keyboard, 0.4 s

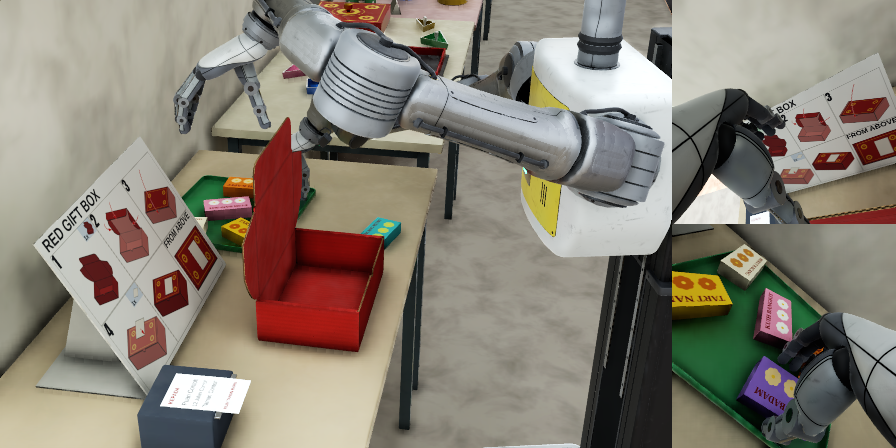R -116 857 1780, 0 100 0, -99 0 15, 65, tips 12 10 134, 25 92 136, 6 92 135, -11 93 131. L -174 511 1329, 0 100 0, 100 0 6, 104, tips 9 10 133, 25 -112 135, 6 -113 135, -11 -113 131. Base. Camera 895, 0 46 89, 100 0 0

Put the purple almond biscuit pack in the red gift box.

R> f9 x16 thumb 1 6 0 index 0 -7 0 middle 0 -8 0 ring 0 -8 0
